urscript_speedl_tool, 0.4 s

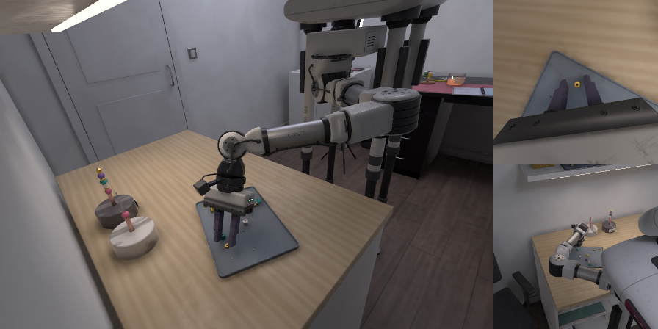R -92 423 417, -19 91 -38, -88 1 48, 30. Base. Camera 458, -5 48 88, 100 9 0

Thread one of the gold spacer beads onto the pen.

speedl(in_tool([-0.011, 0.000, 0.024, 0.00, 0.00, 0.00]), a=5)
rq_move(255)
set_base([0.000, 0.000, 0.000])
